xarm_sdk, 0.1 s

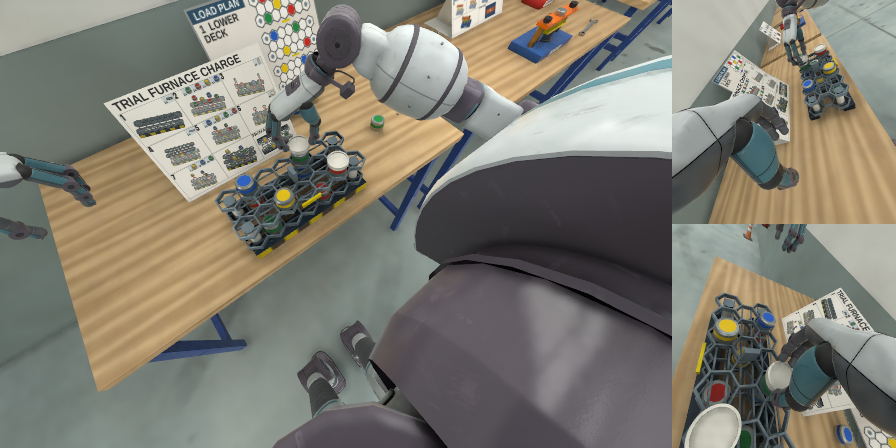R 542 -249 181, 0 -1 -100, 50 87 -1, 50, tips 21 21 153, 34 91 155, 9 91 154. L 590 237 266, -1 0 -100, -31 95 0, 66, tips 22 -15 153, 34 -101 155, 9 -101 155. Base. Head -38 64. Camera 109 -38 651, 34 -27 -90, -62 -79 0
right.set_servo_cartesian([542.2, -248.9, 180.7, -179.7, 0.3, 150.2])
right.set_gripper_position(358)
right.move_thumb(21.3, 20.5, 153.2)
right.move_index(33.8, 91.2, 154.6)
right.move_middle(9.1, 91.1, 154.4)
left.set_servo_cartesian([589.7, 237.4, 265.9, 180.0, -0.7, -162.0])
left.set_gripper_position(472)
left.move_thumb(21.7, -14.7, 153.1)
left.move_index(33.9, -101.4, 154.9)
left.move_middle(8.9, -101.0, 154.5)
base.move(0.0, 0.0, 0.0)
head.move(-38.2, 64.3)

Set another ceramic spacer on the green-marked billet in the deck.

right.set_servo_cartesian([544.4, -249.3, 174.7, -179.7, 0.3, 150.2])
right.set_gripper_position(252)
right.move_thumb(22.5, 40.7, 150.3)
right.move_index(32.6, 81.1, 152.9)
right.move_middle(8.9, 80.8, 151.6)
left.set_servo_cartesian([589.9, 237.0, 265.9, 180.0, -0.8, -162.0])
left.set_gripper_position(471)
left.move_thumb(21.7, -14.8, 153.1)
left.move_index(33.9, -101.3, 154.9)
left.move_middle(8.8, -101.1, 154.5)
base.move(0.1, 0.0, 0.0)
